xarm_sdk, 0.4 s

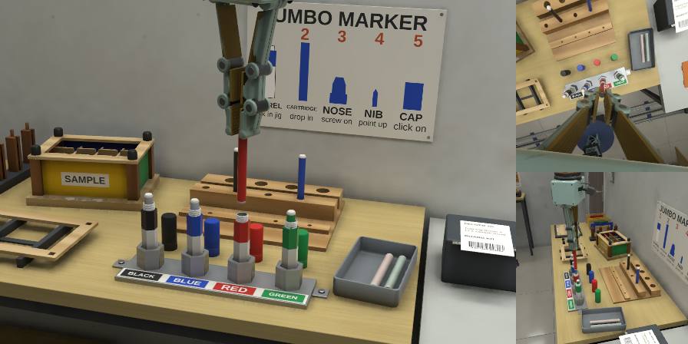R 752 -343 251, 1 1 -100, -43 -91 -1, 11. Camera -163 -594 508, 92 23 -33, 25 -97 2
arm.set_servo_cartesian([751.9, -342.7, 251.4, -179.3, -0.1, -25.2])
arm.set_gripper_position(54)

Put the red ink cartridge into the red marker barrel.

arm.set_servo_cartesian([751.6, -343.6, 242.4, -179.8, 0.1, -25.5])
arm.set_gripper_position(37)
